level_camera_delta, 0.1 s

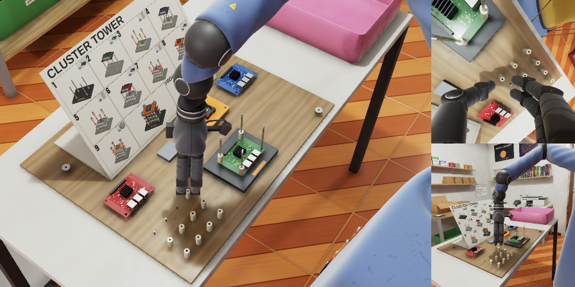R -64 1016 707, -8 98 -20, 8 -19 -98, 30, tips 0 -27 177, 15 26 178, -15 25 178. Camera 1088, 0 78 62, 100 0 0

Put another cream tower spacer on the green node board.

R494509498500501501501t500500500i500500500m500500500
